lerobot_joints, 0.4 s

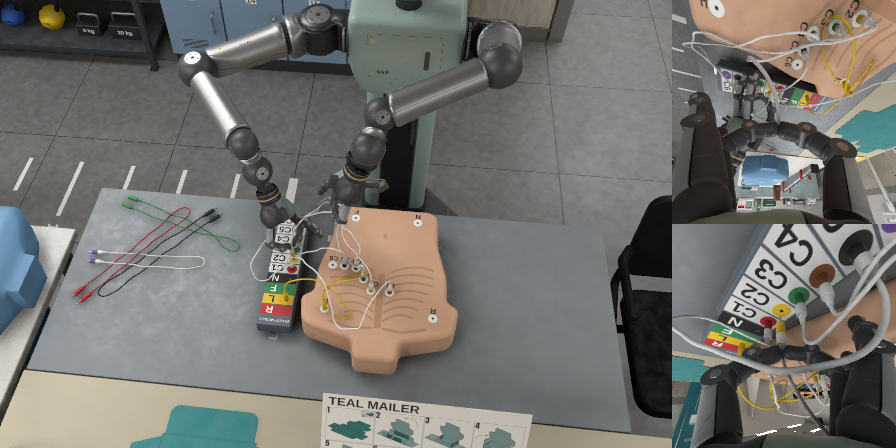R joints 83 66 -90 109 -53 -3 -5, 575 -251 99, 36 38 -85, -72 69 0, 0, tips 0 -11 130, 23 78 145, 0 7 132, -23 77 145. L joints 122 1 -113 80 -50 30 15, 580 -134 261, 12 -33 -94, 97 26 4, 0, tips 0 2 128, 23 -87 142, 0 -13 129, -23 -77 146. Torso joints 681. Base. Camera 1559 22 1571, -59 -9 -81, -13 99 -2
{"right_j1.pos": 82.7, "right_j2.pos": 65.9, "right_j3.pos": -89.8, "right_j4.pos": 109.5, "right_j5.pos": -53.4, "right_j6.pos": -2.8, "right_j7.pos": -4.9, "right_grip.pos": 0, "right_thumb_x.pos": 0.0, "right_thumb_y.pos": -11.4, "right_thumb_z.pos": 129.7, "right_index_x.pos": 23.0, "right_index_y.pos": 77.6, "right_index_z.pos": 145.1, "right_middle_x.pos": 0.0, "right_middle_y.pos": 6.6, "right_middle_z.pos": 131.8, "right_ring_x.pos": -23.0, "right_ring_y.pos": 77.4, "right_ring_z.pos": 145.1, "left_j1.pos": 121.6, "left_j2.pos": 1.0, "left_j3.pos": -113.3, "left_j4.pos": 80.0, "left_j5.pos": -49.9, "left_j6.pos": 29.6, "left_j7.pos": 14.7, "left_grip.pos": 0, "left_thumb_x.pos": 0.0, "left_thumb_y.pos": 1.8, "left_thumb_z.pos": 128.4, "left_index_x.pos": 23.0, "left_index_y.pos": -86.7, "left_index_z.pos": 141.5, "left_middle_x.pos": 0.0, "left_middle_y.pos": -12.6, "left_middle_z.pos": 129.4, "left_ring_x.pos": -23.0, "left_ring_y.pos": -77.4, "left_ring_z.pos": 145.5, "t1.pos": 680.8, "forward.pos": 0.0, "left.pos": 0.0, "turn_left.pos": 0.0}

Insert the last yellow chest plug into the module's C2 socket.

{"right_j1.pos": 82.3, "right_j2.pos": 65.7, "right_j3.pos": -89.9, "right_j4.pos": 109.6, "right_j5.pos": -53.1, "right_j6.pos": -3.2, "right_j7.pos": -4.8, "right_grip.pos": 0, "right_thumb_x.pos": 0.0, "right_thumb_y.pos": -4.4, "right_thumb_z.pos": 124.8, "right_index_x.pos": 23.0, "right_index_y.pos": 77.7, "right_index_z.pos": 145.0, "right_middle_x.pos": 0.0, "right_middle_y.pos": -5.4, "right_middle_z.pos": 123.8, "right_ring_x.pos": -23.0, "right_ring_y.pos": 77.3, "right_ring_z.pos": 145.2, "left_j1.pos": 121.0, "left_j2.pos": 1.0, "left_j3.pos": -113.5, "left_j4.pos": 80.2, "left_j5.pos": -49.7, "left_j6.pos": 29.0, "left_j7.pos": 14.7, "left_grip.pos": 0, "left_thumb_x.pos": 0.0, "left_thumb_y.pos": -9.0, "left_thumb_z.pos": 120.1, "left_index_x.pos": 23.0, "left_index_y.pos": -89.0, "left_index_z.pos": 139.7, "left_middle_x.pos": 0.0, "left_middle_y.pos": 5.3, "left_middle_z.pos": 118.3, "left_ring_x.pos": -23.0, "left_ring_y.pos": -77.3, "left_ring_z.pos": 145.6, "t1.pos": 680.8, "forward.pos": 0.0, "left.pos": 0.0, "turn_left.pos": 0.0}
